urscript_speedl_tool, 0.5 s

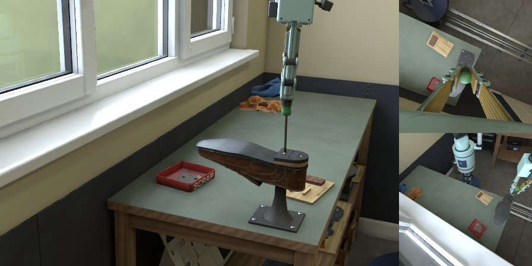R 224 288 1267, -1 100 1, -13 0 -99, 31. Base. Camera 1429, 1 31 95, 100 -2 0

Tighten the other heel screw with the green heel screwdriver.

speedl(in_tool([0.003, -0.006, 0.000, 0.02, 0.01, 1.52]), a=5)
rq_move(255)
set_base([0.000, 0.000, 0.000])
